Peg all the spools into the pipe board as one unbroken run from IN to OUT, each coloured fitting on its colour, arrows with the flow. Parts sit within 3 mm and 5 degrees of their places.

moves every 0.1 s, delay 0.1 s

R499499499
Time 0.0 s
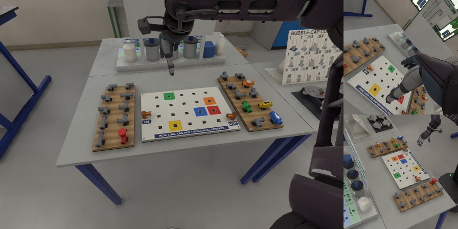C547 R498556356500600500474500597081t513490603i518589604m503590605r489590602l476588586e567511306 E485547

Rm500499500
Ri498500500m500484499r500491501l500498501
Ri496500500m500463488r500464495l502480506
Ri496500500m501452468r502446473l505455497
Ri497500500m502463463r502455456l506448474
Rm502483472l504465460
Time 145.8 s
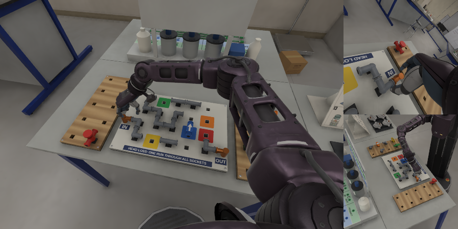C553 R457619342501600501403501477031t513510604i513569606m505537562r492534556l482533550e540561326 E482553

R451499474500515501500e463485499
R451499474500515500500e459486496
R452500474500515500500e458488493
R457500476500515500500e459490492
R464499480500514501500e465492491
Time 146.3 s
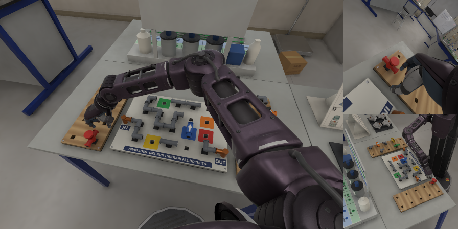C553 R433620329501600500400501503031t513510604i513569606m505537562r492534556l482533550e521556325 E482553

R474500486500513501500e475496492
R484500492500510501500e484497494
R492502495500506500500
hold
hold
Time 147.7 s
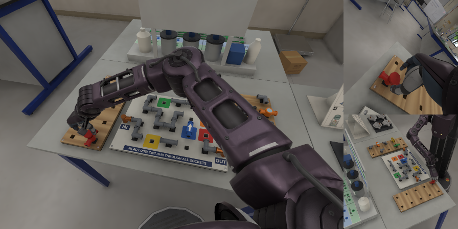C553 R423620324500600500402500520031t513510604i513569606m505537562r492534556l482533550e509553321 E482553

R500516498
R500517498t500505500i500495500
R500512499t500504500i500494500
R500506499t500504500i500494500
Ri500494500
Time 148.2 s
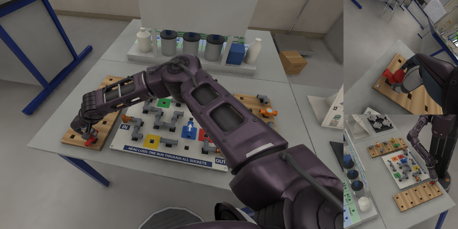C553 R423626324500600500402500520022t513515604i513562606m505537562r492534556l482533550e508557321 E482553

Rt500504500i500494500
Rt500504500i500494500
Ri500494500
Rt499504500i500493499
Rt500503500i500495499
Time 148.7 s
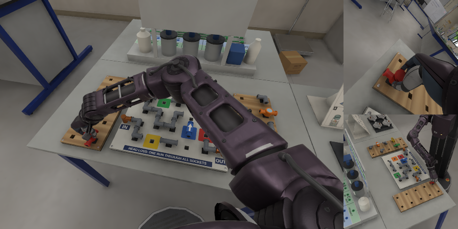C553 R423626324500600500402500520014t513519604i513555606m505537562r492534556l482533550e508557321 E482553

R500499499t500504499i501495498m500500498r500500498l500500498
R500496499m500500497
R500491499r500500497l501500498
R500484499i500496499m500500497l501501498
R500477499
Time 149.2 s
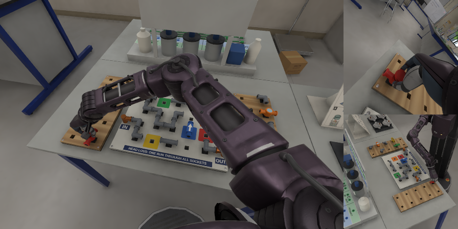C553 R423623324500600500402500520013t513520604i513554605m505537559r492533553l482533548e509555321 E482553

R500468499e503477503
R500463499r500501499l500500499
R499463499
R499470498
R500482499
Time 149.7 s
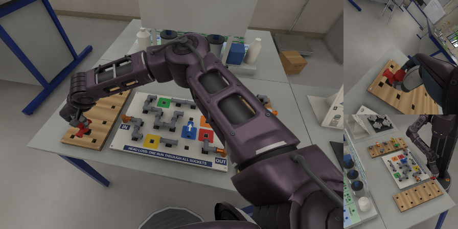C553 R423606324500600500402500520013t513520604i513554605m505537558r492534552l482534546e511545322 E482553

hold
R500499499
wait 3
B500500499
B500500490
B500499473
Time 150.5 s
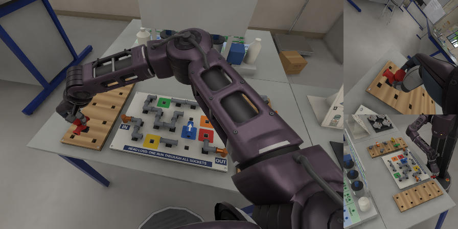C553 R423605324500600500402500520013t513520604i513554605m505537558r492534552l482534546e512544322 E482553

B500499456
B500499444
B500499439
B500498442
B500498453
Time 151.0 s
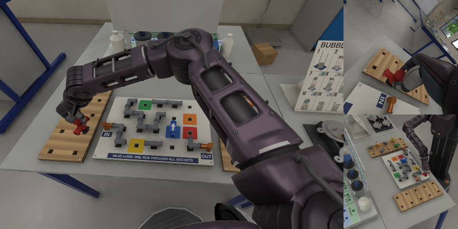C553 R423605324500600500402500520013t513520604i513554605m505537558r492534552l482534546e511544322 E482553

B500499468
B500500485
hold
hold
hold
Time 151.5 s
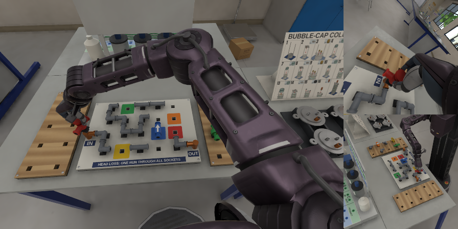C553 R423605324500600500402500520013t513520604i513554605m505537558r492534552l482534546e511544322 E482553

hold
R508500500500499500500
R518501501500498500500
R530502502500497501500
R538502503500496501500
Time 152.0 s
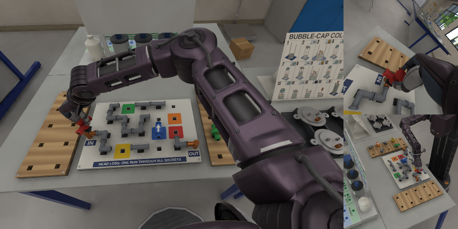C553 R427605325500600500402500518013t513520604i513554605m505537558r492534552l482534546e514544323 E482553

R546503504500496500500e543496508
R550503505500496500500
R552503505500496500500
R552503505500496501500
R552504505500496500500e549501497
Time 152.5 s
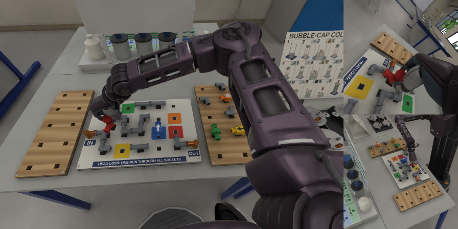C553 R449606328498600501401498512013t513520604i513554605m505537558r492534552l482534546e537543327 E482553

R551504505500496500500e550498493
R550504505500496500500
R551504505500496500500
R551503505500496500500
R551504504500496500500
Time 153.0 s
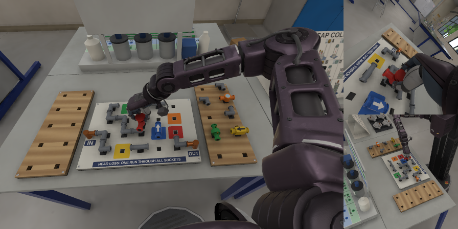C553 R476609331497600501400497505013t513520604i513554605m505537558r492534552l482534546e563544323 E482553

R551505505500496500500e543506478
R549506505500496500500
R540513504500496500500
R528520503500496500500
R515520502500497500500
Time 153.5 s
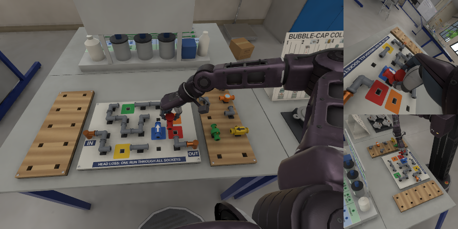C553 R500613334496600501400496498013t513520604i513554605m505537558r492534552l482534546e583549313 E482553

R505515500501498500500
R500508499
R499503499
hold
hold
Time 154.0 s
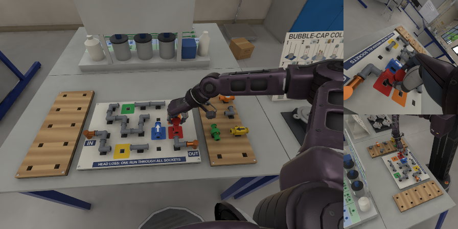C553 R505619335496600501400496495013t513520604i513554605m505537558r492534552l482534546e585552311 E482553

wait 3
R499499499500499500500
hold
hold
R498500499
R498501500499501498500
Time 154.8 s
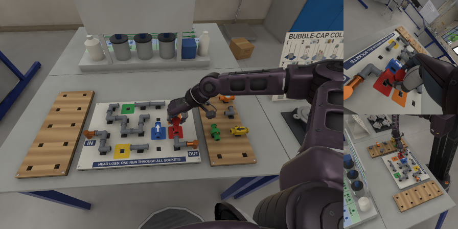C553 R505619335495600501400496494013t513520604i513554605m505537558r492534552l482534546e585552311 E482553

R498502500499501497500
R498504500
R499505499
R499506499
R499505499
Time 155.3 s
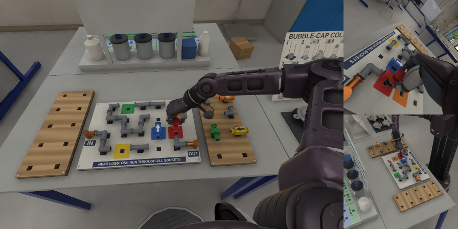C553 R504621335498600500400498495013t513520604i513554605m505537558r492534552l482534546e584553312 E482553

R499505498
R499505498
R499504498
R500503499
R500502500
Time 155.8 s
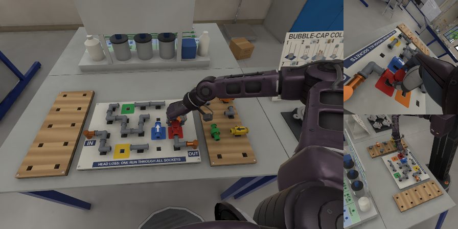C553 R504624334498600500400498495013t513520604i513554605m505537558r492534552l482534546e583554313 E482553

R499502500
R499503499
R499505499
R500504499
R499502499
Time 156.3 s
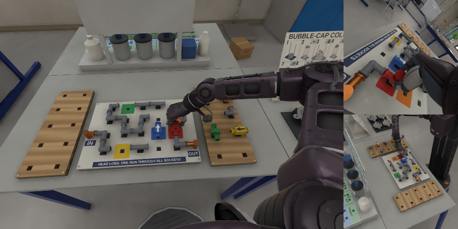C553 R504626335498600500400498495013t513520604i513554605m505537558r492534552l482534546e583555313 E482553

hold
hold
hold
R500500499t500502500i500498500
R500501499t501500500i500499500
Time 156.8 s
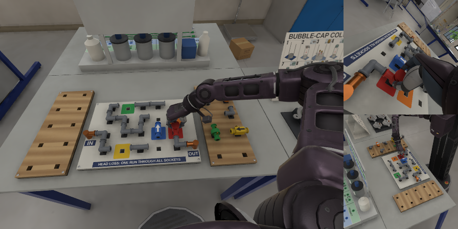C553 R504626335498600500400498495013t513520604i513554605m505537558r492534552l482534546e582555313 E482553

Rt500498500i500502500
Rt500496500i500504500
Rt500489500i500514500m500500501r500500501l500500501
R499498499t500485500i500519500m500500502r500500502
R499493499t500488500l500499502e499494501
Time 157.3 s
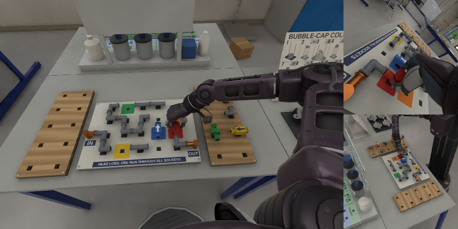C553 R504627334498600500400498495028t513511604i513566606m505537559r492534552l482534547e582555313 E482553

R499486499m500500503r500500502l500499502
R499479499r500500502
R502475499l500500501
R515483498m500500501l501500501
R530494497
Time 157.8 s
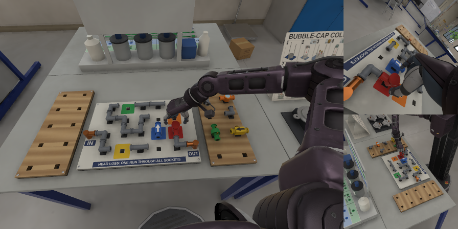C553 R505618334498600500400498495039t513504604i513575605m505537562r492534555l482533549e584551312 E482553

R543501495500499499500
R550503494l500500501
R553503494
R553503494499499499500
R547504495
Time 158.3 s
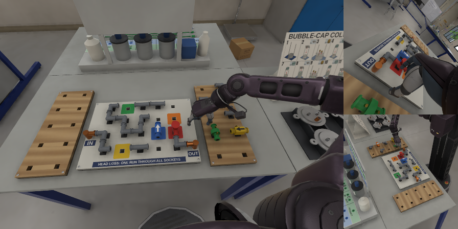C553 R532619332499600500400499494039t513504604i513575605m505537562r492534555l482533550e601552295 E482553

R538505496500499499500
R525507497
R513509498
R505507499
R501503500500500499500
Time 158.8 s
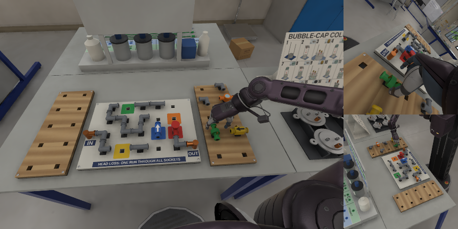C553 R544622331499600500400499493039t513504604i513575605m505537562r492534555l482533550e605553288 E482553

hold
hold
hold
R499509500t500506500i500495500
R499518500
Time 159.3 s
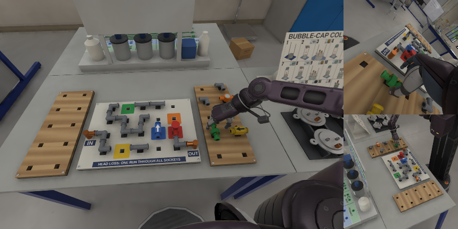C553 R544623331500600500400500493039t513504604i513574605m505537562r492534555l482533550e605553288 E482553

R499519499i500495500
R499513499t500504500i500495500
R499507499t500504500i500495500
Rt500504500i500495500
Rt500504500i500495500
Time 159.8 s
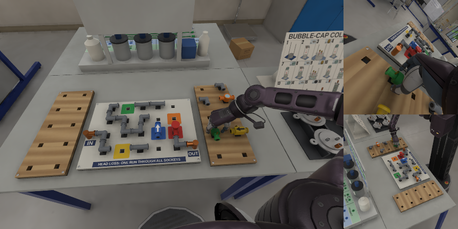C553 R544630331500600500400500493028t513511604i513566605m505537562r492534555l482533550e604555291 E482553

R499499500t500504500i500495500
Rt500504500i500495500
Rt500504500i500495500
Rt500504500i500495500
Rt499500500i500499500
R499496499t500503500i500496499m500500499r500500499l500500499
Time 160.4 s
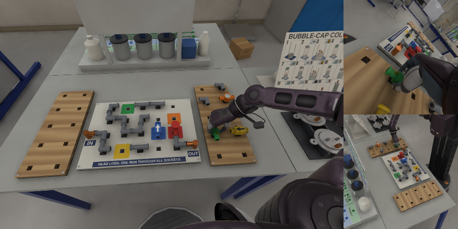C553 R544630331500600500400500493020t513516604i513560606m505537562r492534555l482533550e604555291 E482553

R499491500m500500498r500500498l500500498
R499484500t500505499i500495499m500500497
R499477499500501500500r500500498l500501498
R497470500500506500500
R493465502500511500500m500500499
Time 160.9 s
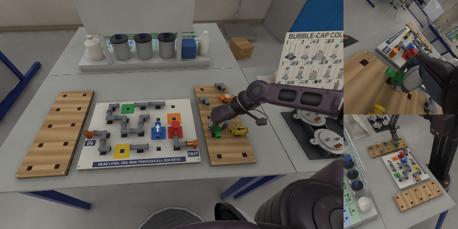C553 R544624331500600500400500493019t513516604i513559605m505537559r492534553l482533548e605553289 E482553

R481465507500516500500r500500499
R467469512500518500500
R456482516500519500500
R450493518499520500500
R448499519500520501500
